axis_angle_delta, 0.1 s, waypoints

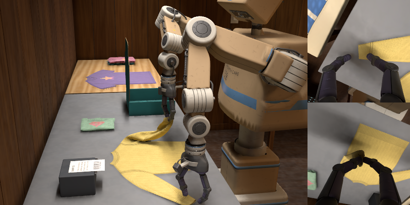R 330 -92 129, -1 0 -100, -28 96 0, 0, tips 0 1 144, 0 17 144. L 322 325 31, 0 0 -100, 63 -78 0, 39, tips 0 28 146, 0 -27 147. Base. Camera 560 1200 628, -13 -94 -32, -99 13 0

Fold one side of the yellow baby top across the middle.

right position: 0.0 3.7 -2.2; rotation: 0.02 -0.02 1.00 9.2; thumb: 0.0 2.2 -1.6; index: 0.0 -3.6 -2.0
left position: 0.0 0.0 0.0; gripper: 3.9; thumb: 0.0 0.0 0.1
base: 0.0 0.1 0.0
